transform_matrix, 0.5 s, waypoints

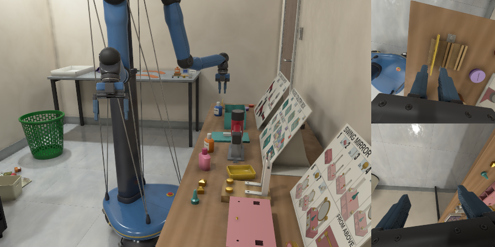R 325 -526 1012, 27 -34 -90, 76 65 -2, 94. L 215 605 877, 0 0 -100, 92 39 0, 24. Base. Camera 1126 -1280 1336, -51 80 -31, 84 54 -1
right matrix: -0.596 0.756 0.271 0.325 0.676 0.654 -0.339 -0.526 -0.433 -0.019 -0.901 1.012; gripper: 0.094
left matrix: -0.390 0.921 0.005 0.215 0.921 0.390 -0.003 0.605 -0.005 0.003 -1.000 0.877; gripper: 0.024
base: 0.000 0.000 0.000

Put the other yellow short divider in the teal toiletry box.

right matrix: -0.596 0.756 0.270 0.325 0.676 0.654 -0.339 -0.527 -0.433 -0.019 -0.901 1.011
left matrix: -0.378 0.926 -0.001 0.216 0.926 0.378 -0.003 0.606 -0.002 -0.002 -1.000 0.809
